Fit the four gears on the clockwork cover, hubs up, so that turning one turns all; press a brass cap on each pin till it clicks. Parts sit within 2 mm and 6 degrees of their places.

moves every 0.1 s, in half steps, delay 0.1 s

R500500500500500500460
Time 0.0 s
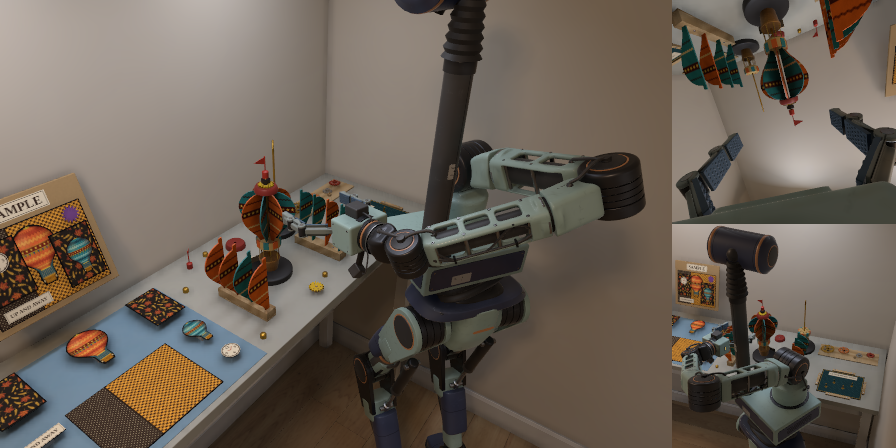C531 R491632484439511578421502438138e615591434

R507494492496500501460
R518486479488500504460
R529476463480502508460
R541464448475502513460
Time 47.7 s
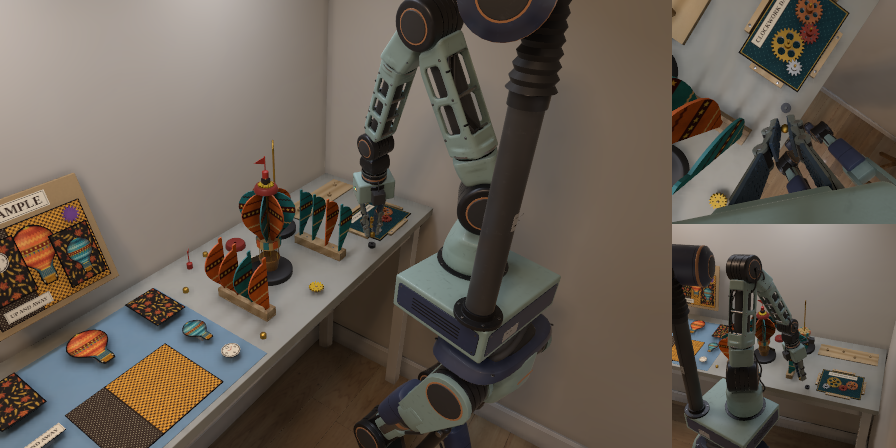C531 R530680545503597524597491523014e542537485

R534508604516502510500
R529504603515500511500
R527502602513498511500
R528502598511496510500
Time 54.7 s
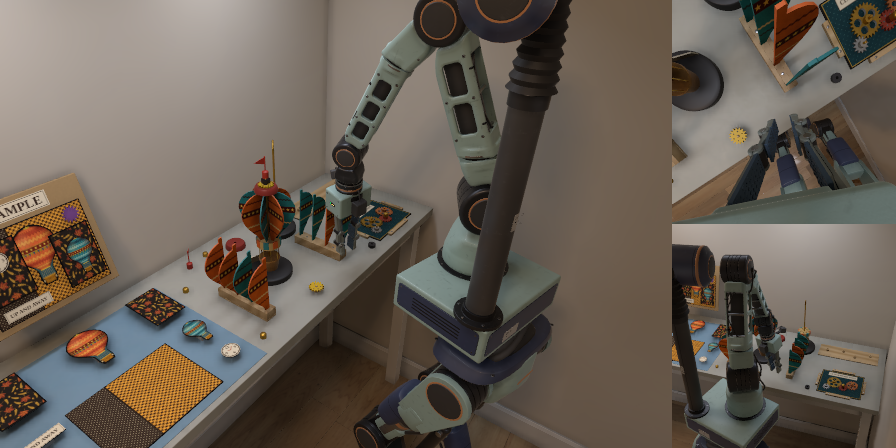C531 R509677515499599517578490562024e547534476

R439514412499486510500
R439516412498484512500
R440518414500484513500
R438518414501484511500
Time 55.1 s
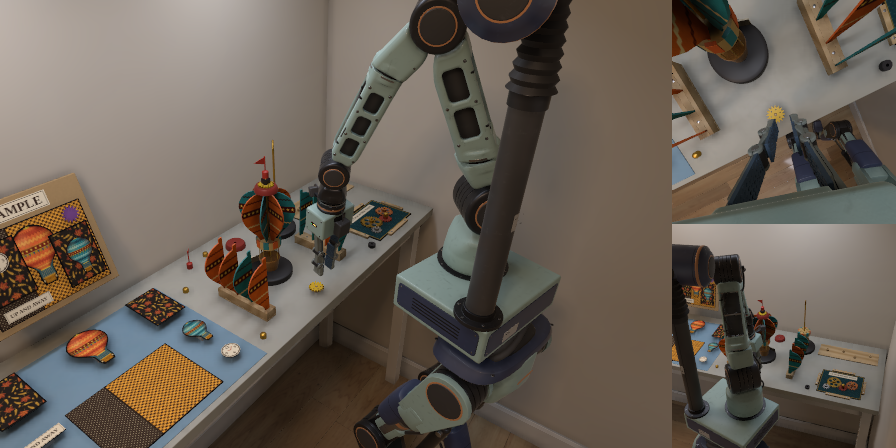C531 R495680496491598516571495570024e542535468

R438514414502486511500
R436508415502486513500
R436506415504486514500
R433504418506486515500
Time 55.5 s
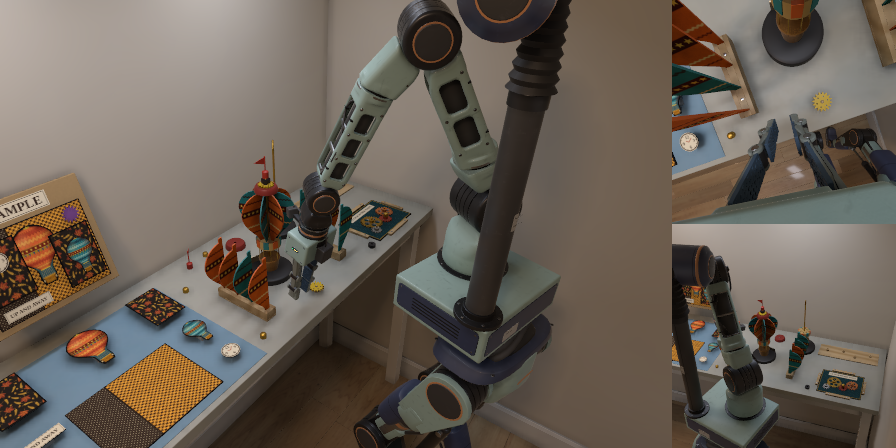C531 R481683477481597517563499578024e537539456

R435502423508486515500
R442506434507488517500
R457514452508488515500
R475522473506490513500
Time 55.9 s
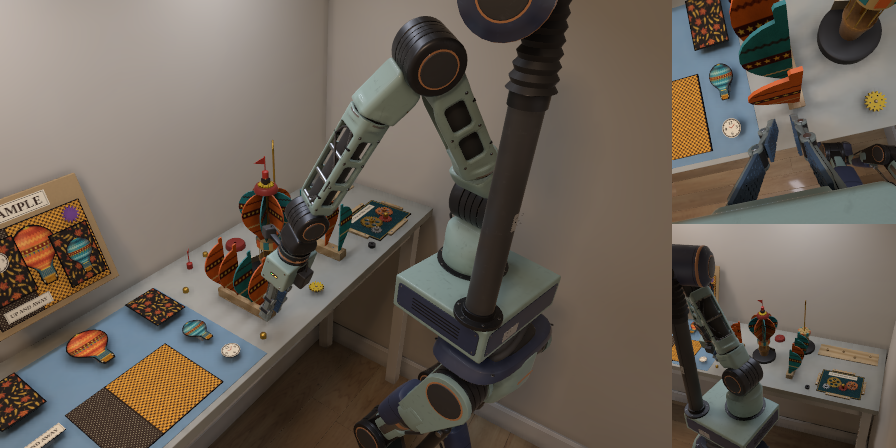C531 R467684460469593520555501584024e535544439

R487526487505492510500
R497516497
R500506500
hold
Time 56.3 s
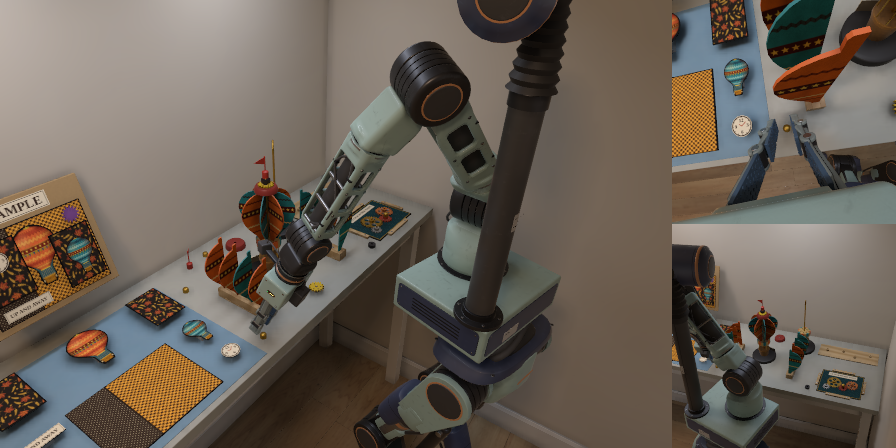C531 R463688456462590521550501587024e534550428

hold
R499514502
R499528502
R500530500
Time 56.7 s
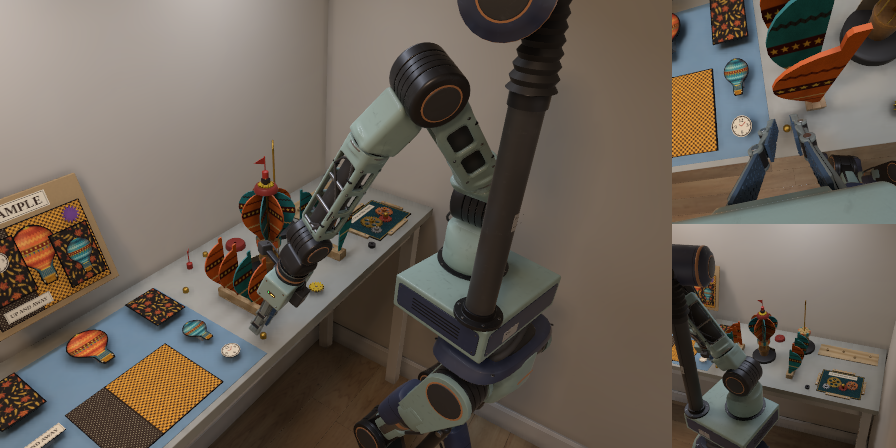C531 R463689456461590521550501587024e533551428

R500524500
R501514503
hold
hold
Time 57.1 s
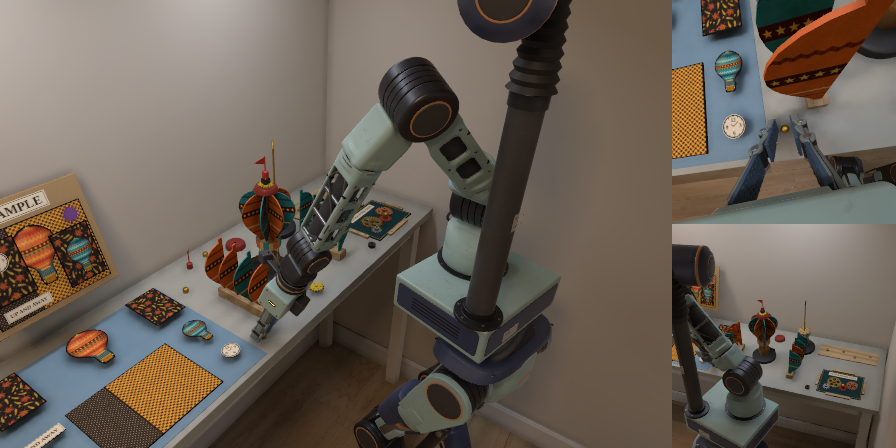C531 R463694456462590521550501587024e530555425

R500502500502500501476
hold
R500500500500500500500
hold
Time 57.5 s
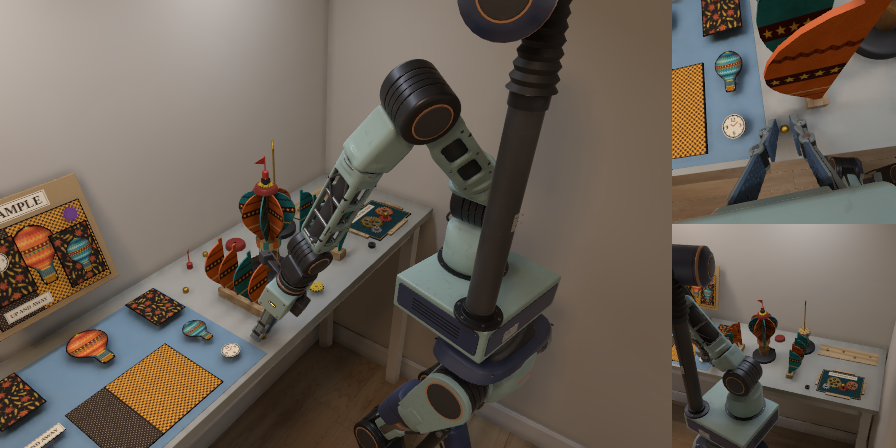C531 R463695456461590522550500587018e530556424

hold
hold
hold
hold
R501480503497504497500
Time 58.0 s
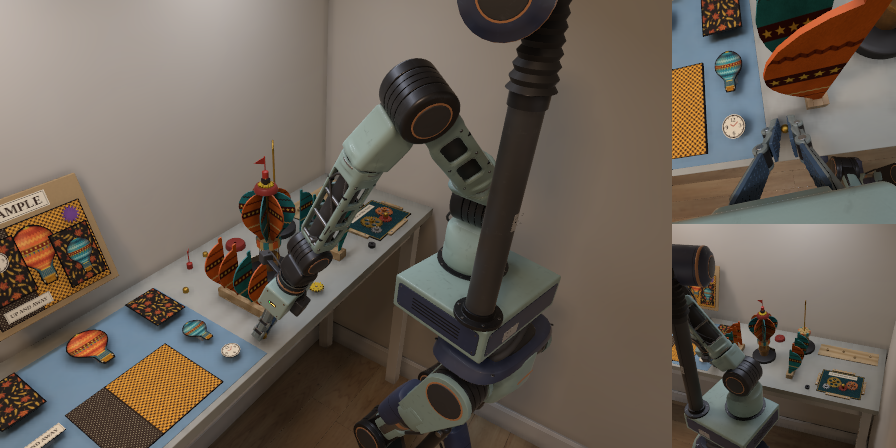C531 R463695456461590521550501587014e530555424

R508460509494508492500
R521450524492510487500
R535452539491512484500
R550458557491514484500
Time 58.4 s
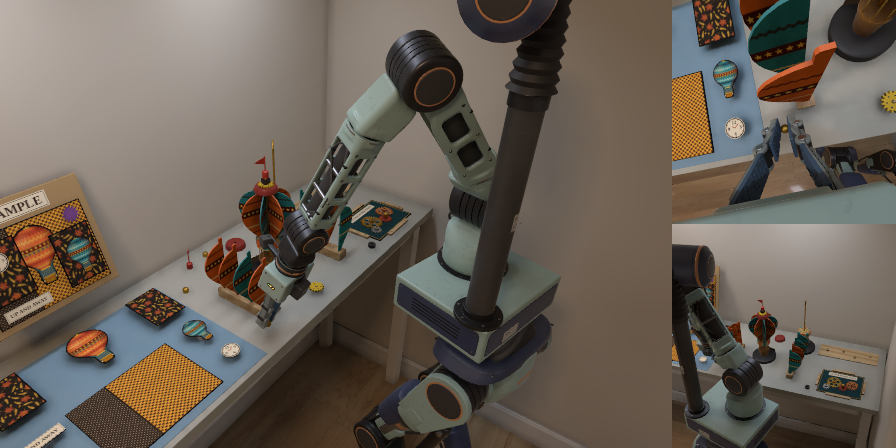C531 R467686460469593519555501584014e533547435

R562468574491514484500
R564478581492512487500
R562484584492512487500
R559492587494514485500
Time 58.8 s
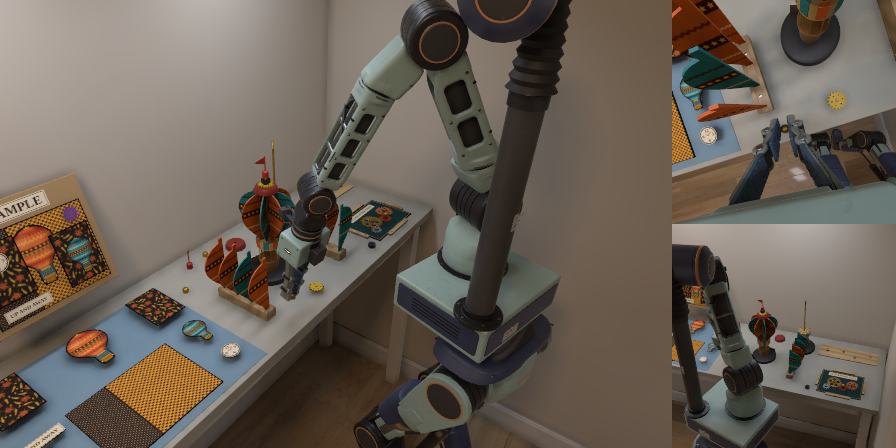C531 R480680476480597516563500578014e538538456

R556496591498514489500
R552500591499512489500
R553502592499512491500
R555506593499514491500
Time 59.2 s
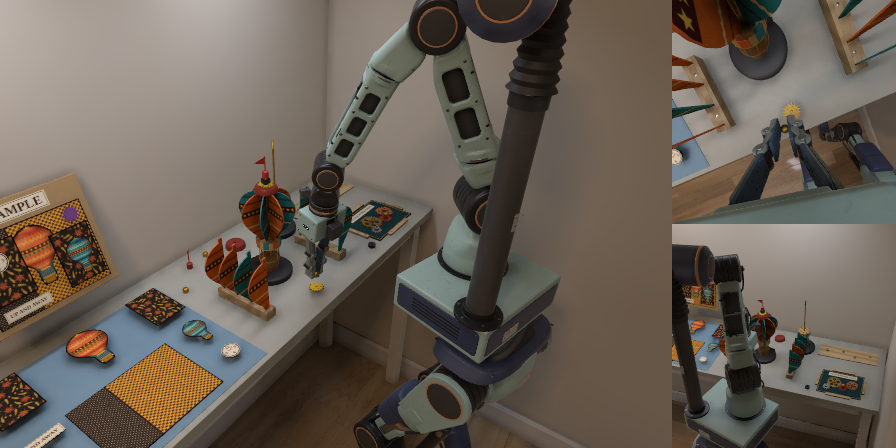C531 R492679496490598514570497571014e542535469

R557506589501512492500
R560504586503510492500
R565504583502510494500
R568504580503512497500
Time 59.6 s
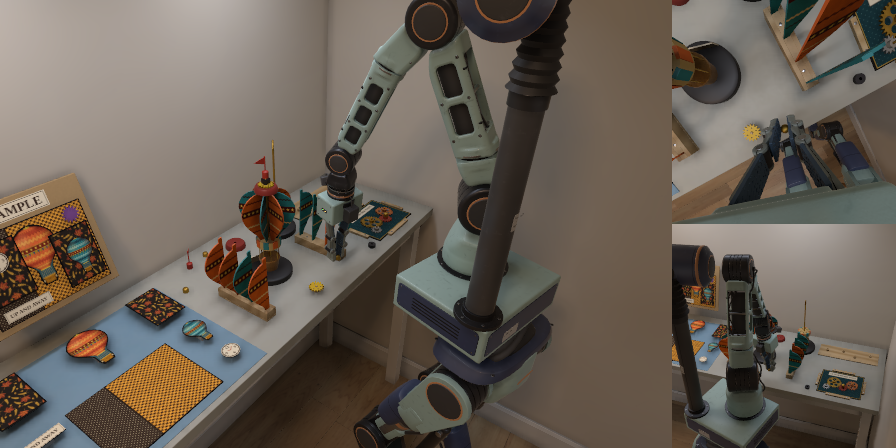C531 R506680515496599514576494565014e544535478

R570502581503512497500
R567500582505510497500
R565500583506510500500
R557502587509510505500
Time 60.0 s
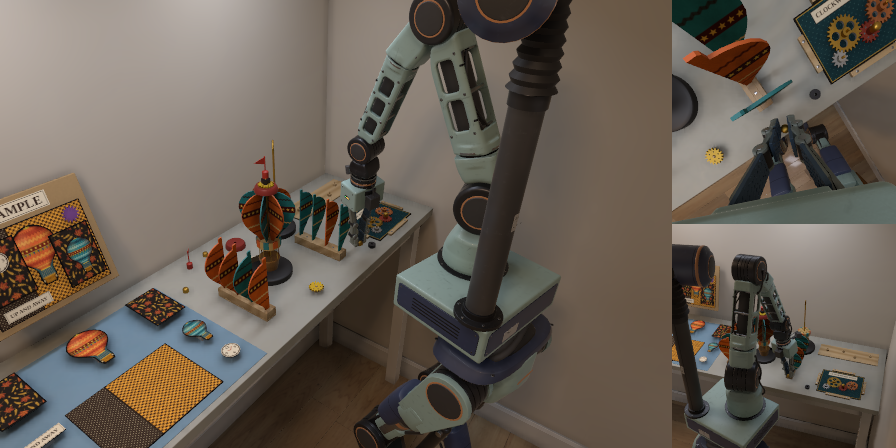C531 R521680533499599516581491559014e547535486

R551500593510512508500
R541502596511512510500
R533504597515512513500
R527510596520514517500
